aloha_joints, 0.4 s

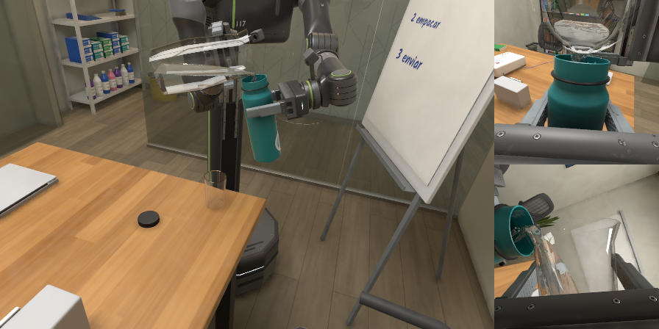R joints 9 -5 134 148 56 -62, 544 -294 503, 92 -39 0, -9 -22 97, 99. L joints 63 -16 29 76 -85 90, 562 -232 401, -37 -90 -24, -92 38 -1, 67. Torso joints 872. Camera 1181 -563 665, -76 41 -51, 44 90 6
[1.106, -0.284, 0.514, 1.318, -1.486, 1.565, 0.61, 0.165, -0.089, 2.346, 2.580, 0.969, -1.080, 0.90, 0.872]

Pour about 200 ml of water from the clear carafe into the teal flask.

[1.100, -0.284, 0.526, 1.315, -1.489, 1.571, 0.52, 0.170, -0.088, 2.349, 2.579, 0.972, -1.115, 0.81, 0.872]
